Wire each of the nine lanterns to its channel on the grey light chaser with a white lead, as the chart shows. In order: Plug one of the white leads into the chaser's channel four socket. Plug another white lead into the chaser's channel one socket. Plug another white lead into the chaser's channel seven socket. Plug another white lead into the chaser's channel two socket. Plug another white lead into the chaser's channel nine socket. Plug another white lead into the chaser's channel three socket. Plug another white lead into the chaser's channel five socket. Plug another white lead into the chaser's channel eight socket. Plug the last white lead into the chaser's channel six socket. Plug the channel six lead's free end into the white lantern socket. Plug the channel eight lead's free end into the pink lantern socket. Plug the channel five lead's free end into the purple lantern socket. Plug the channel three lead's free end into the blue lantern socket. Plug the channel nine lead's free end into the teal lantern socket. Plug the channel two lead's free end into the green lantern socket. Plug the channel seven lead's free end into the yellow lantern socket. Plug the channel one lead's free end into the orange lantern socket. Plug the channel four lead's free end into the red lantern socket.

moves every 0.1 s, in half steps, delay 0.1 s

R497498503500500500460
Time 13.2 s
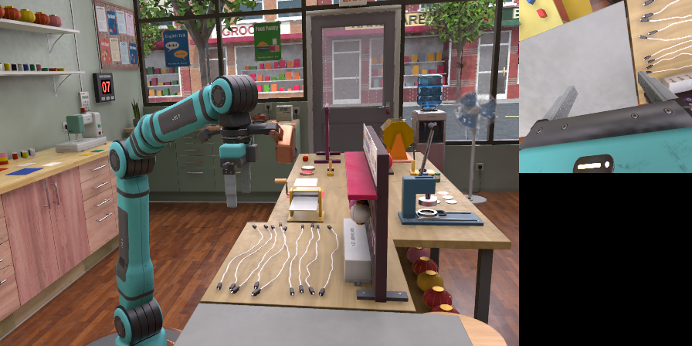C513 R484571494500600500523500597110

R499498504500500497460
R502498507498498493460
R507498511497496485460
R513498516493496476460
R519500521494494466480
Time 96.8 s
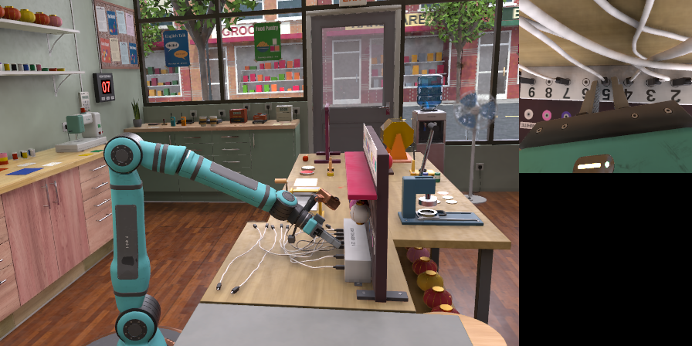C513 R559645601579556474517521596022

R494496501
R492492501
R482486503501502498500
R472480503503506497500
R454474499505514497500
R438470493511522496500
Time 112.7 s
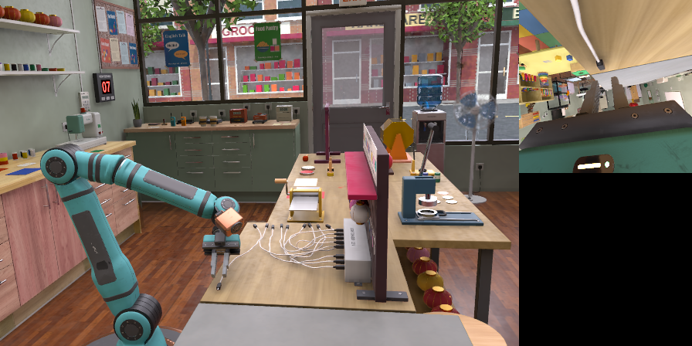C513 R462645552495557418600500493022

R497524500
R496534502
R496534502
R496528502
R497516500500500500500
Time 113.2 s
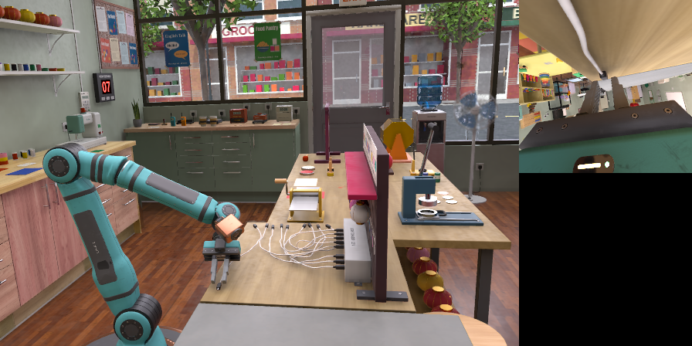C513 R461651552494557418600500492022

hold
hold
hold
hold
R497498500500500500478
hold
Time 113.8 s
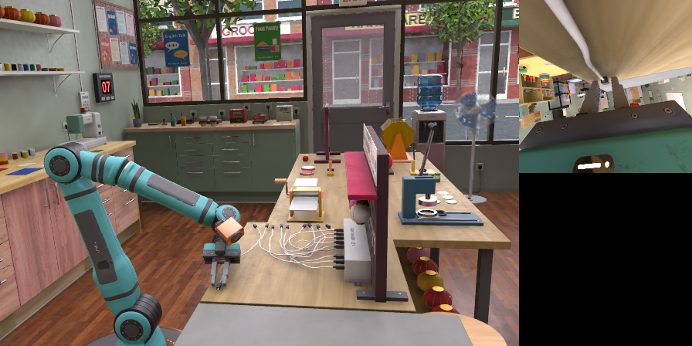C513 R461652552494557418600500492022

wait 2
R499496502
R499490502500500497500
R500478500499496494500
R502462501500492490500
R507444501501484486500
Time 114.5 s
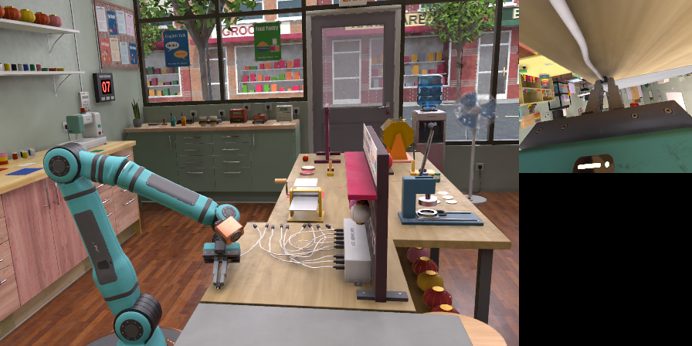C513 R461651552494557418600499493010

R516426506501474483500
R531412510500466482500
R547406518497458482500
R565410528494454485500
R580420538493452489500
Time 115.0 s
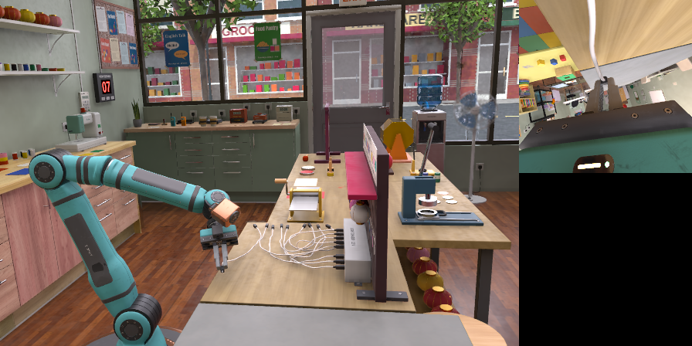C513 R466637553515557419599489510010

R592436545494450495500
R602450553493450499500
R608462555490450502500
R612474559491450505500
R617486560488450508500
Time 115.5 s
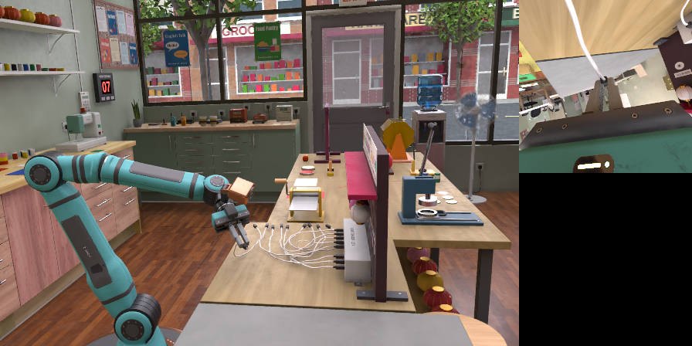C513 R484624562542553427590487542010

R617494562487450510500
R621504563487452510500
R621512563487452513500
R621520563487452513500
R621526563486452514500
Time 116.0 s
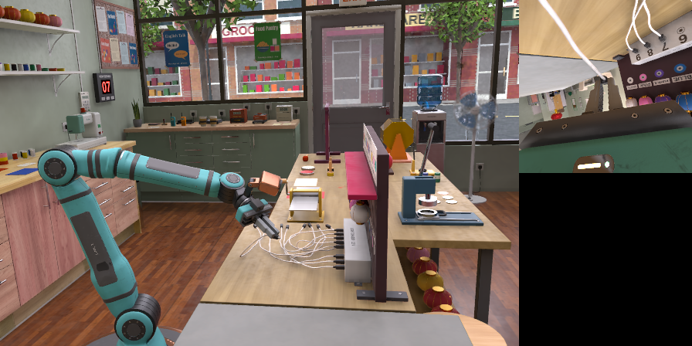C513 R507623574561551439571498570010

R623534562484454513500
R622542559484454513500
R620554555483454514500
R616564548484454516500
R605568540484458516500
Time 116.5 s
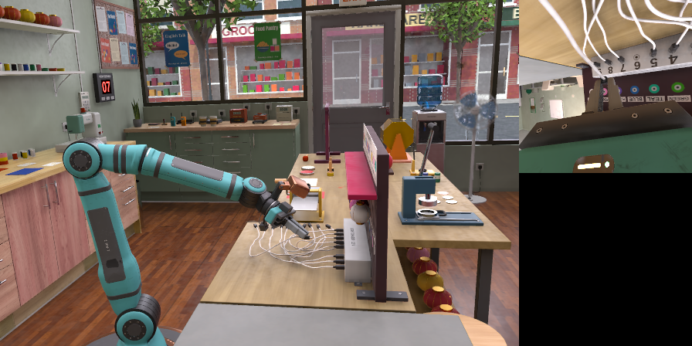C513 R532630586573552455545513588010

R592570529486462514500
R574562520488468511500
R558548511492476506500
R540530505495484503500
R526516500
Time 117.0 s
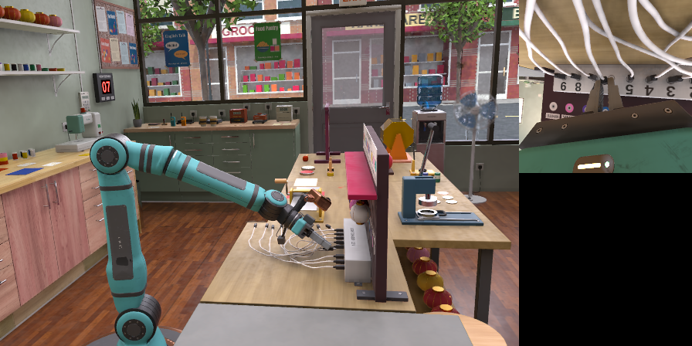C513 R550643591578555469520525595010

R514506499
hold
R501498498
hold
hold
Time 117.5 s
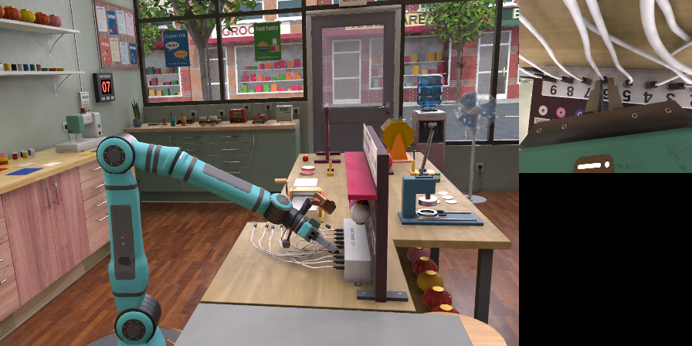C513 R554645592578555471517526595010

R500496500
R504496501
R511496499
R520496498
R524496496
R527496496
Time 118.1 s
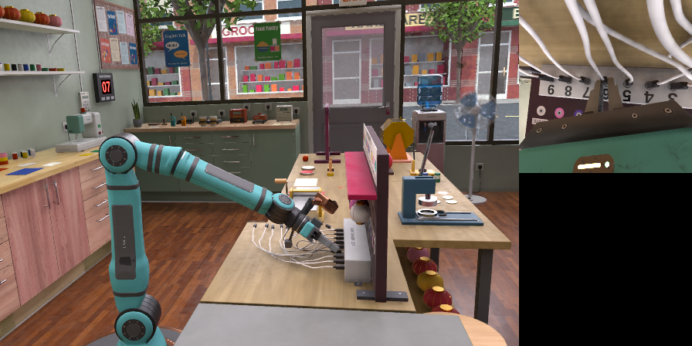C513 R556645591578556471516526595010

R525498495500500500500
R522498495
R517498496
hold
R517498496
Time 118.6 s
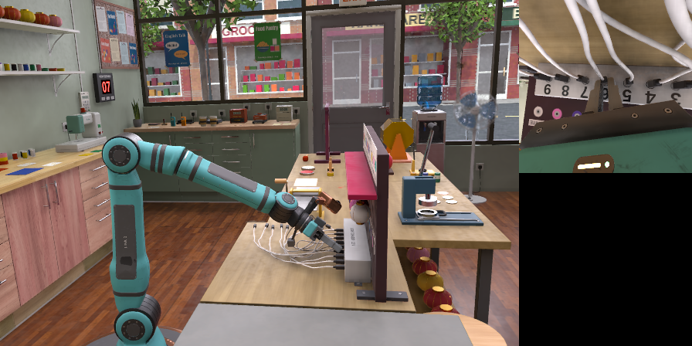C513 R558645591577557471517526595010

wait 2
R507498498
R498498499
hold
R498498499
R498498499
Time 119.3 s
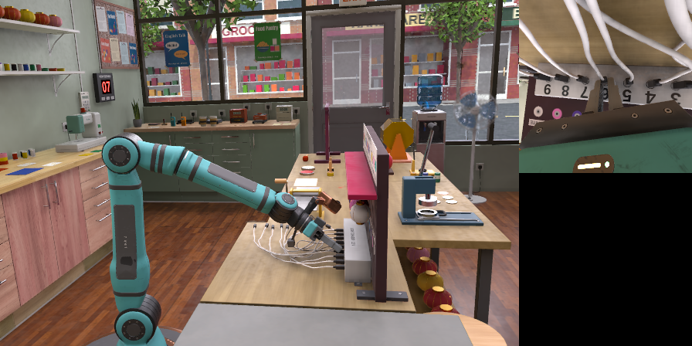C513 R558645591578556471516526595010

hold
hold
R498498499500500500512
hold
hold
hold
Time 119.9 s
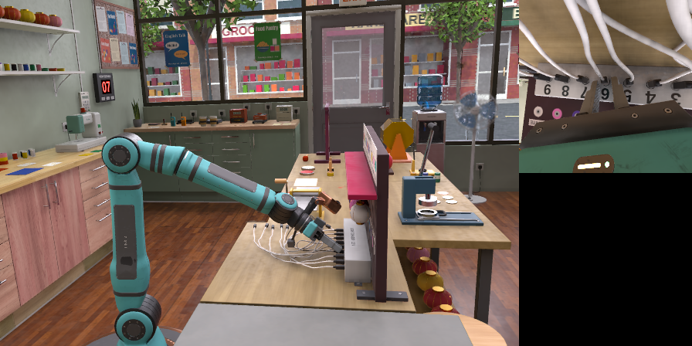C513 R558645591578556471516526595022

R494496501
R493494502
R485488506500498497500
R471480513499494494500
R456474526502486491500
R440468539502476488500
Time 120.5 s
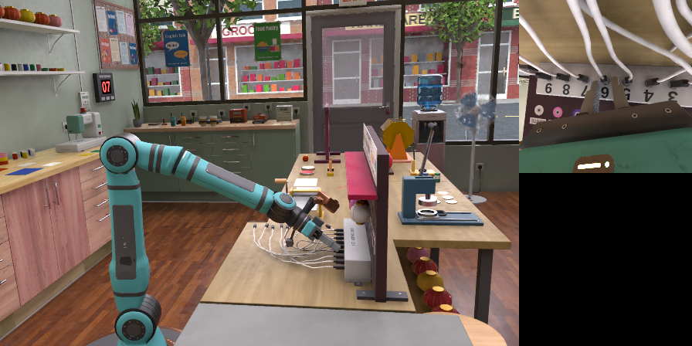C513 R556644592579555472516526595022

R429468555501468486500
R419472570503460484500
R417476579504458485500
R424482577505458488500
R430486572503462490500
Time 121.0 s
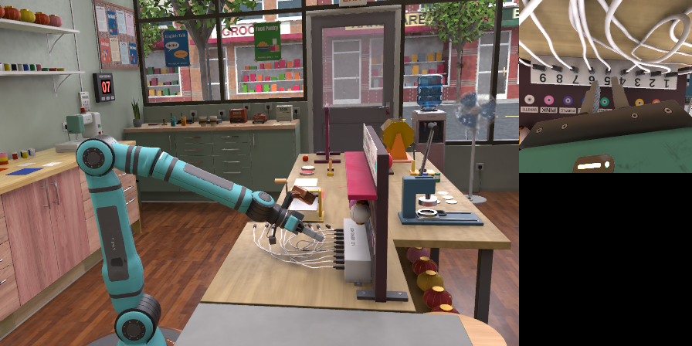C513 R543638603588547491497524597022

R431490575504460493500
R426494584504456493500
R421494593504452495500
R417496598503450497500
R417496600503448500500
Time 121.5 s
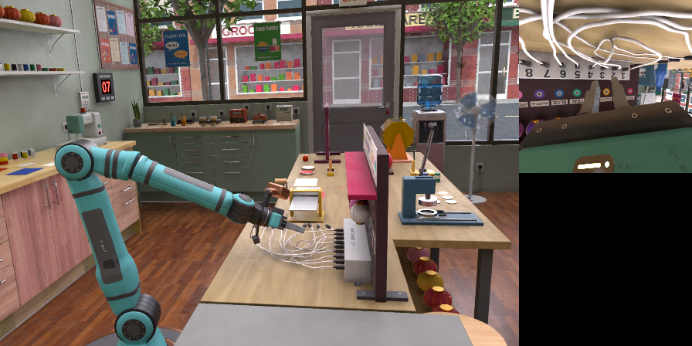C513 R528636619589542517471523593022

R417498600503448500500
R420498600503448503500
R423500597502448504500
R427500595502448507500
R428502594501448508500
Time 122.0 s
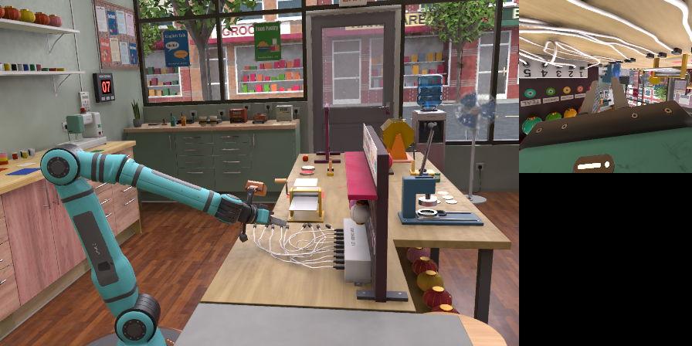C513 R512636639578541547441522578022

R431504593500448510500
R435506592498448512500
R439508590497450513500
R440510588497450516500
R443512585496450517500
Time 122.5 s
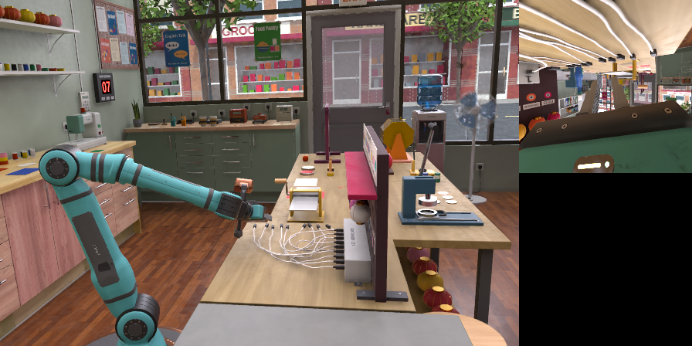C513 R499637657554546570417518552022

R447514583495450519500
R456518578493452521500
R465522575493456521500
R474524567495462519500
R483522559496468517500
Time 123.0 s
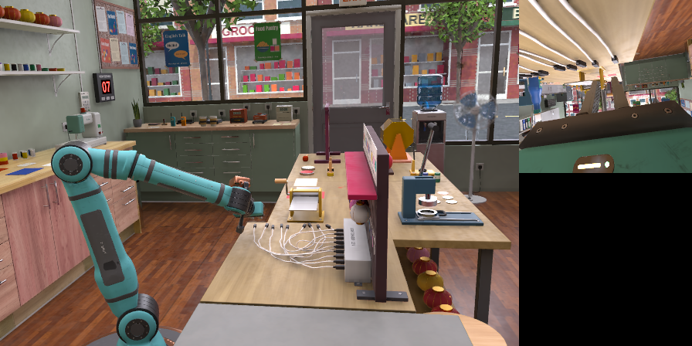C513 R489641674523554581403508522022

R490518546497478513500
R498512534498486509500
R498506522
R498502512
hold
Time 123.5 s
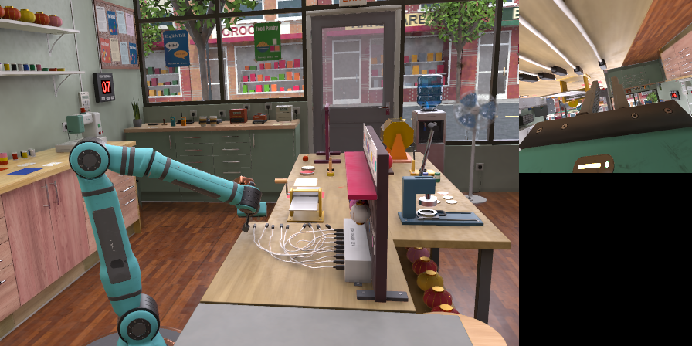C513 R487645683505557582400500507022

hold
hold
R498504499
R498512499
R498524499
R498532499498502499500
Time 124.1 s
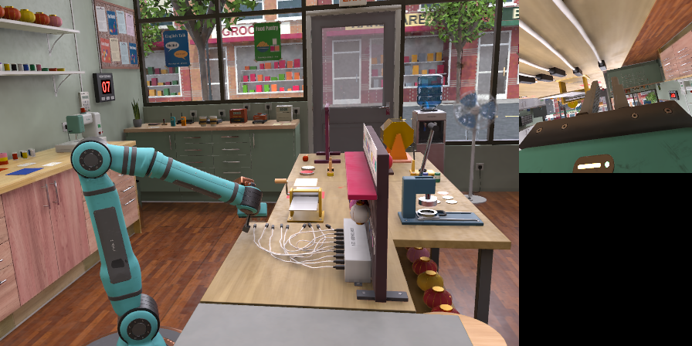C513 R487646683505557582400499507022

R497534500
R497528500
hold
hold
hold
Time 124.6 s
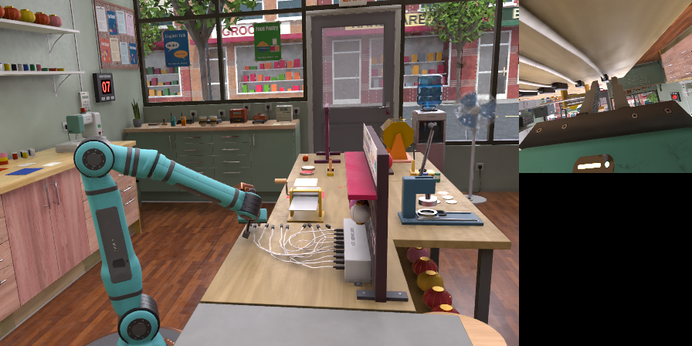C513 R487652683506558582400500507022

hold
R498500499501500498478
hold
hold
hold
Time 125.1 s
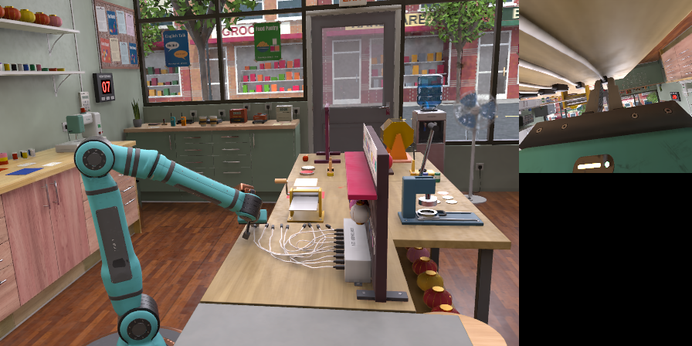C513 R487652683506557582400500507010

R498498499
R498494499
R497488497500500497500
R498474496499502492500
R500460490500506484500
R505442478499512476500
R510432466498518467500
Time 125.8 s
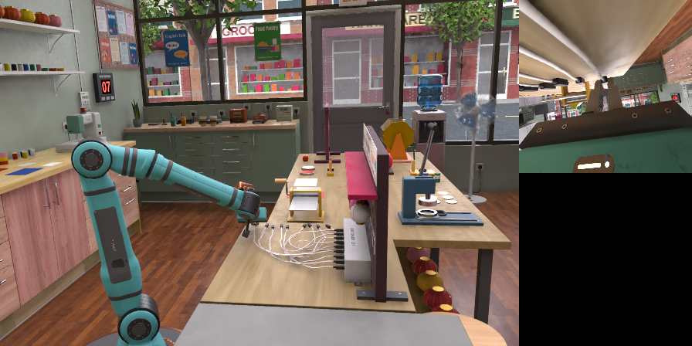C513 R487649683509557582400504508010

R516428449498524465500
R521430434498528462500
R528436419496532463500
R532442407494536464500
R537450398491540467500
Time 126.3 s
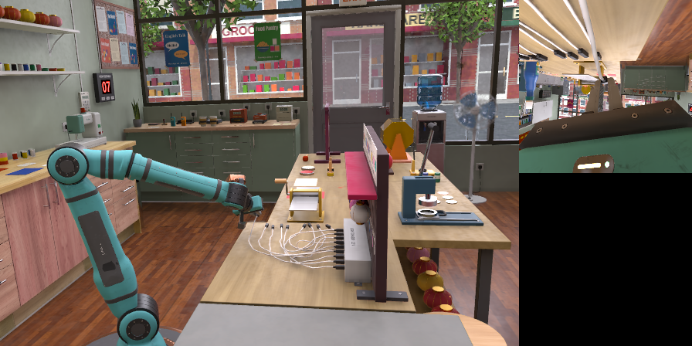C513 R491636673534553577406527523010

R539456392491540470500
R541462387490542471500
R544468383489542473500
R545472379486544476500
R548476376485544477500
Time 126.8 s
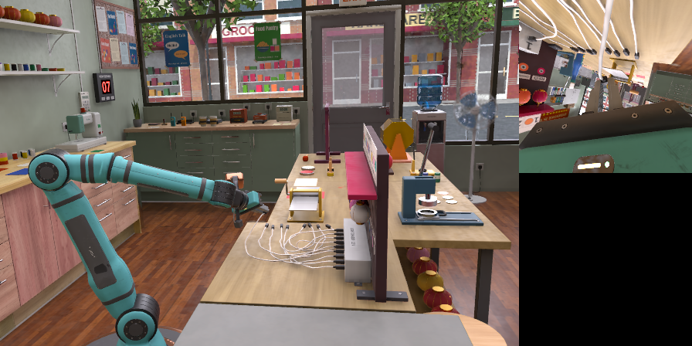C513 R499628651564547561423547544010

R550478373485546480500
R553480370485546480500
R554482368484546482500
R555486367483546483500
R558488366480544486500
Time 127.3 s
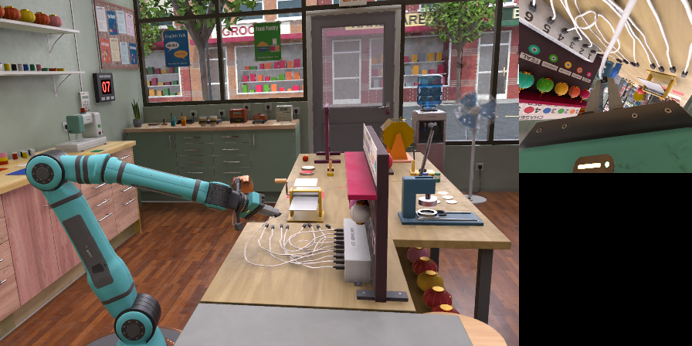C513 R509623626585541534447561559010

R558490366479544488500
R559492365479544491500
R559494365479544491500
R561494366479542493500
R562496367479542493500
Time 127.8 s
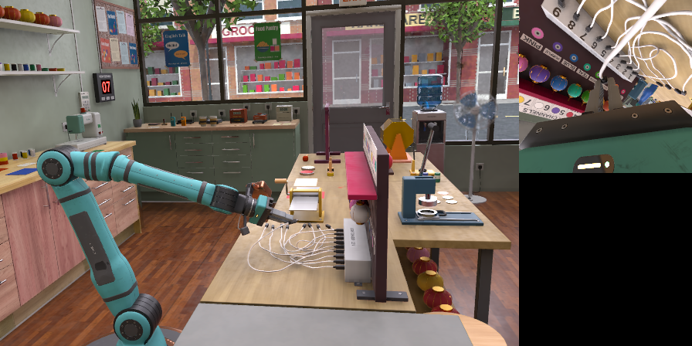C513 R521621599593536502470573562010

R564496369478540495500
R565496370478540498500
R568498370478540498500
R570500371477540499500
R573500374477538499500
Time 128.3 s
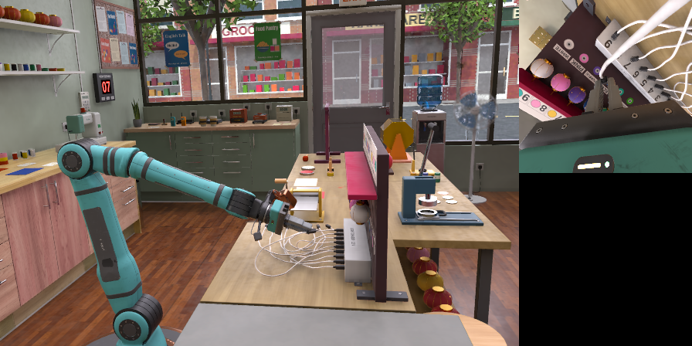C513 R534621573591532472489582556010

R576500376477538499500
R581502383479536501500
R585502391477534502500
R585502406479530501500
R581502424479526501500
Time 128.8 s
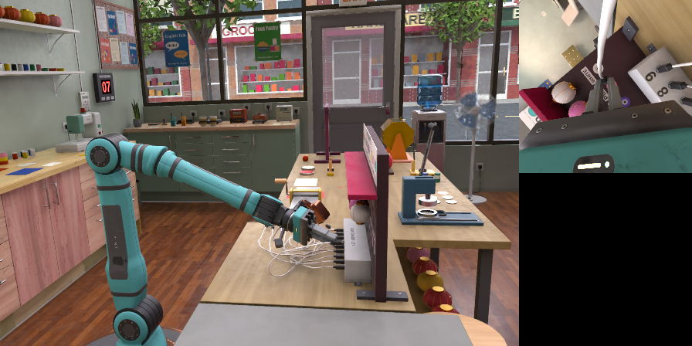C513 R550621548580526446501590545010

R569500448484520500500
R556500466489514501500
R538498482
R523498491
R510498498498500499500
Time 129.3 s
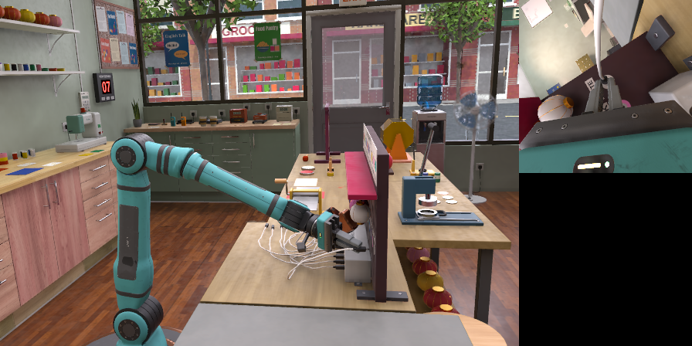C513 R563621537572520433506594535010

hold
hold
hold
hold
R501498498
R504498498
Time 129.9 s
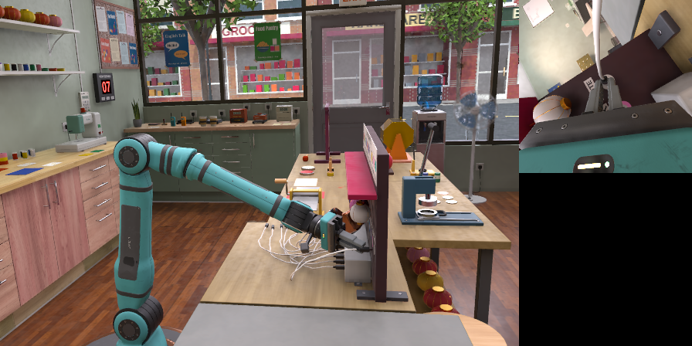C513 R565622537572519433506594534010

R510498498499500502500
R515498497
R521498497
R524498496
R525498495
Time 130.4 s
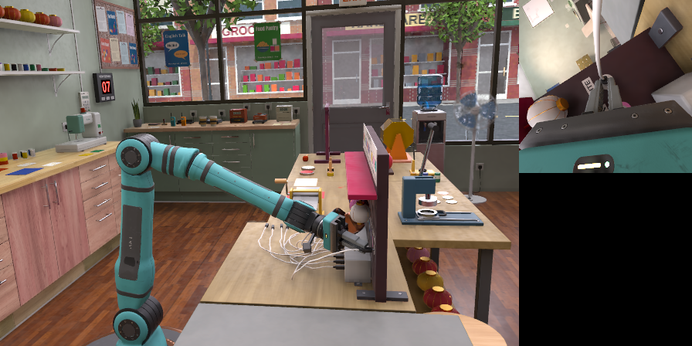C513 R567622537571520433505594534010

R522496495
hold
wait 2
R518496494
R522496495
R524496493
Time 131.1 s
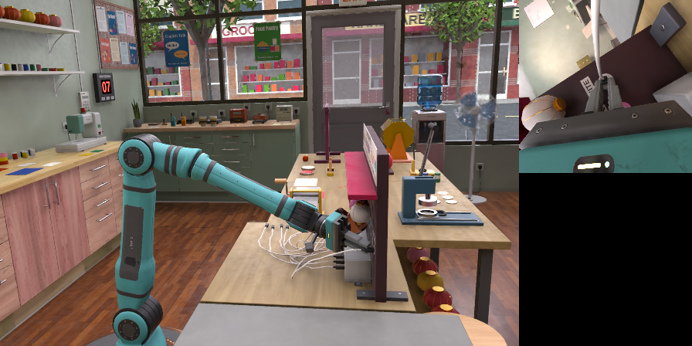C513 R568622537570520432505594534010

hold
hold
R509496495
R500496497
R497496497
hold
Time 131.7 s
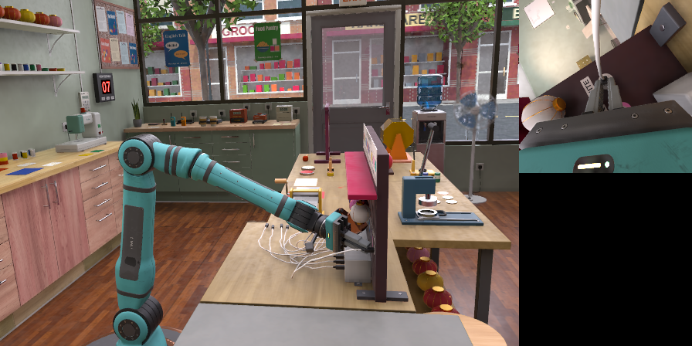C513 R568622537571520432505594534010

hold
hold
R498496499500498500512
hold
hold
hold
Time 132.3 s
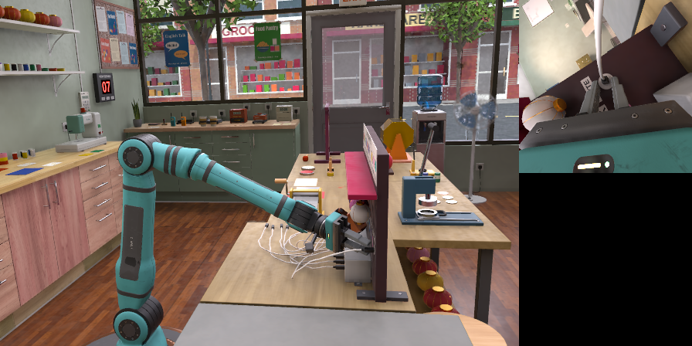C513 R568622536571520433505594534022

R496498502
R493496505
R486496514501498498500
R474492525504494498500
R459492541508488499500
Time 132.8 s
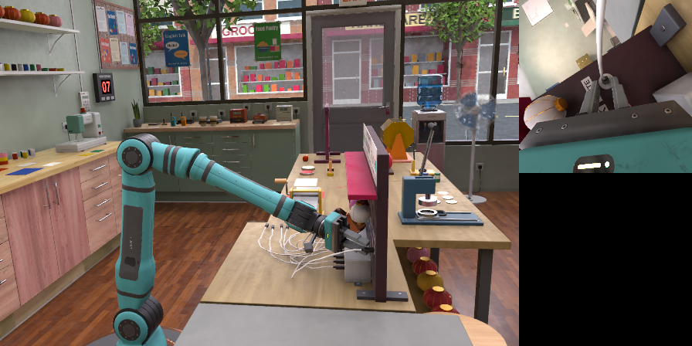C513 R567622537572520433505594534022

R443490560514480499500
R432494579518472500500
R426498597523466501500
R423502613524462502500
R424506621526460503500
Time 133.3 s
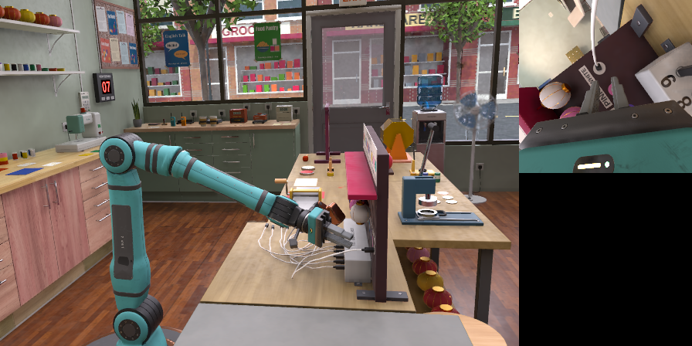C513 R557621549581525446500590543022

R426508628527458504500
R429512633529456506500
R431514635528456507500
R434514634526456509500
R436514634527456512500
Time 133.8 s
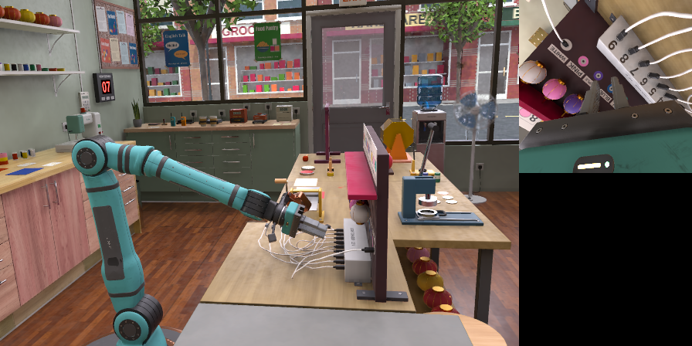C513 R542623575591535476484581556022

R436516634527454512500
R439518634527456514500
R440518632526456516500
R443518632524456518500
R446518629523456519500
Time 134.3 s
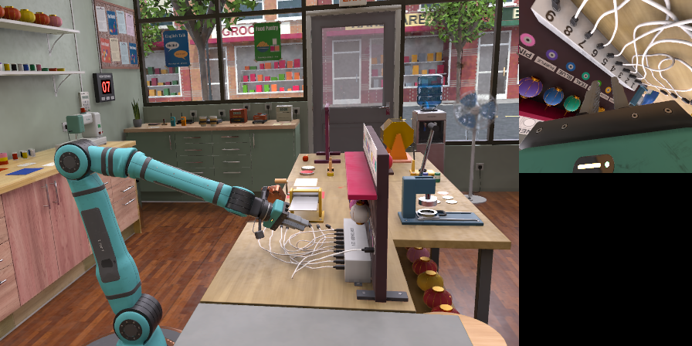C513 R530626601590543511460568561022

R447520627522456521500
R448518626521456522500
R449520621519456524500
R452520618521456525500
R454520615520456527500
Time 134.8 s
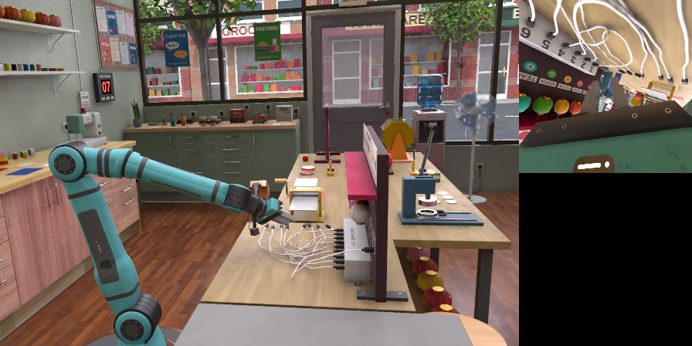C513 R519631627575551542434552555022

R457520615518456528500
R459522613516458528500
R461524610514458530500
R464524607513458531500
R466526604512458533500
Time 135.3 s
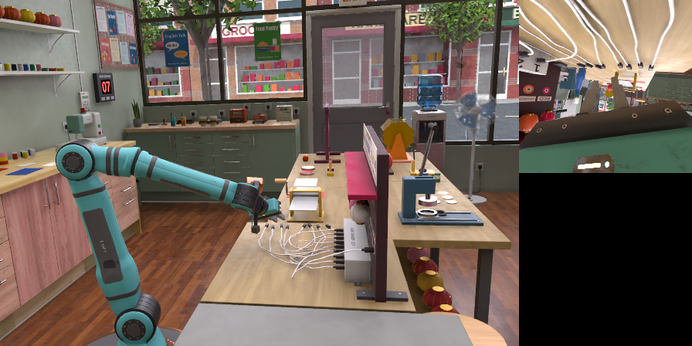C513 R511635649549556566413532537022

R470528600512460533500
R475530593512462533500
R483530584509468530500
R490528572507474526500
R494522557505480519500
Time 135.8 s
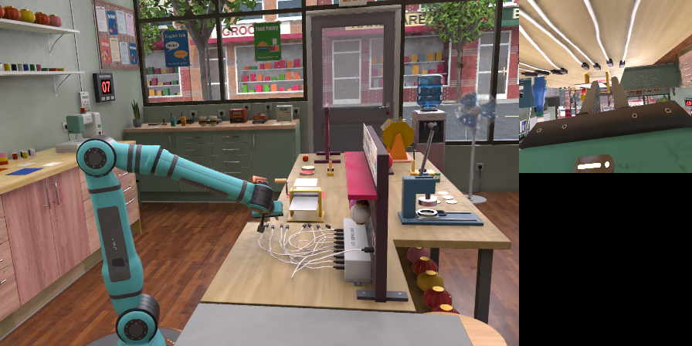C513 R505642669517558580401509514022

R497516539
R498510524
hold
R501500506
hold
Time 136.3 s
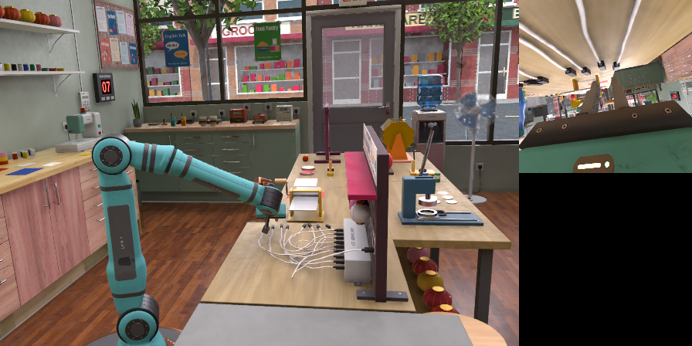C513 R505645677505558582400500506022

hold
hold
hold
R498504499
R498512499
R498522499
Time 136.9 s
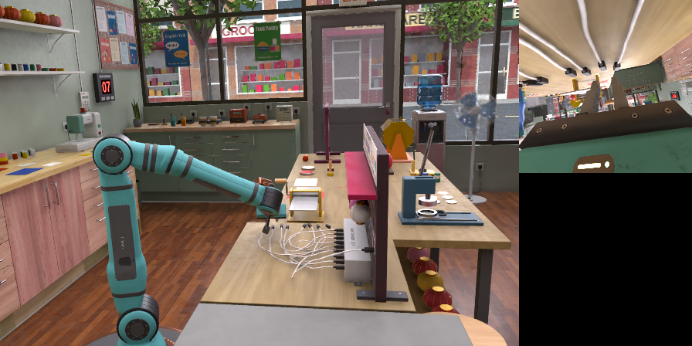C513 R505646677505557582400500506022

R498530499
R498530499
R498526499502500501500
hold
R498506499
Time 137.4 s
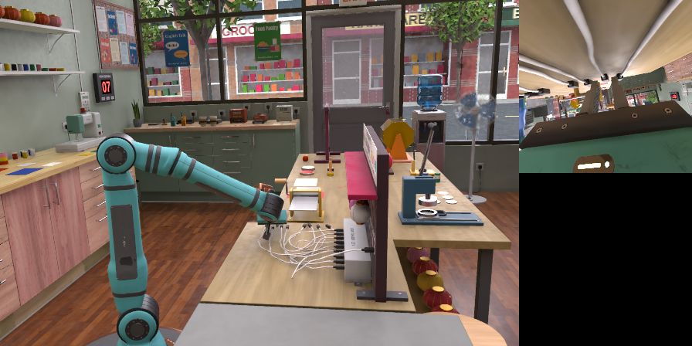C513 R505652677505557582400500506022

hold
hold
hold
R498498499500500500478
hold
hold
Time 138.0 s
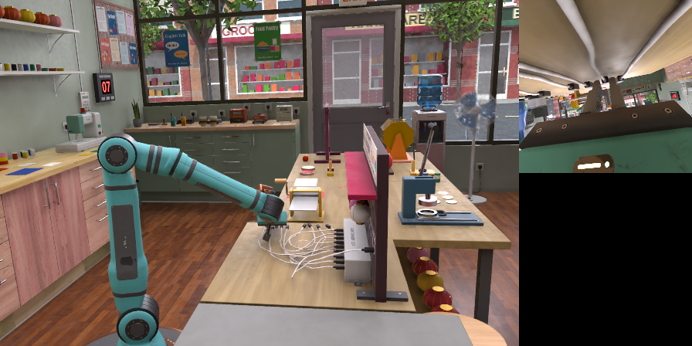C513 R505652677504557582400500506011

hold
R497496500498500499500
R497490497500502497500
R498478496499504492500
R498464493499506486500
R501448486498510477500
